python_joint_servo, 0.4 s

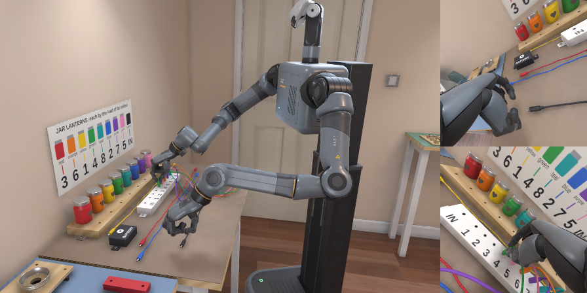R joints 40 36 -65 90 12 -69 81, 629 -108 69, 5 -4 -100, 98 -20 6, 0, tips 25 46 121, 25 65 124, 6 44 75, -13 40 66. L joints 4 33 -15 102 18 -61 24, 567 308 59, 0 0 -100, -100 -2 0, 8, tips 17 -29 107, 26 -64 108, 6 -43 75, -13 -40 66. Torso joints 732. Base. Camera 597 1140 617, -17 -93 -31, -98 17 1
right.servo_j([0.706, 0.628, -1.128, 1.571, 0.204, -1.212, 1.415])
right.gripper.move(0.000)
right.move_thumb(0.025, 0.046, 0.121)
right.move_index(0.025, 0.065, 0.124)
right.move_middle(0.006, 0.044, 0.075)
right.move_ring(-0.013, 0.040, 0.066)
left.servo_j([0.064, 0.567, -0.265, 1.784, 0.316, -1.069, 0.427])
left.gripper.move(0.008)
left.move_thumb(0.017, -0.029, 0.107)
left.move_index(0.026, -0.064, 0.108)
left.move_middle(0.006, -0.043, 0.075)
left.move_ring(-0.013, -0.040, 0.066)
torso.move(0.732)
base.move(0.000, 0.000, 0.000)

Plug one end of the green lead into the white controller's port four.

right.servo_j([0.699, 0.614, -1.139, 1.538, 0.203, -1.194, 1.415])
right.move_thumb(0.026, 0.053, 0.118)
right.move_index(0.024, 0.055, 0.121)
left.servo_j([0.069, 0.567, -0.267, 1.777, 0.317, -1.070, 0.426])
left.move_middle(0.006, -0.043, 0.074)
left.move_ring(-0.013, -0.041, 0.066)
